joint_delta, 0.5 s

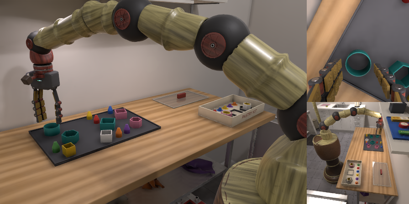R joints 6 58 10 39 0 72 74, 853 -83 74, 0 0 -100, -98 -18 0, 64. Torso joints 249. Base. Camera 125 512 446, 41 -85 -33, -90 -45 2

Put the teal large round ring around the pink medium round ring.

R501512508501500479499500 B500500500
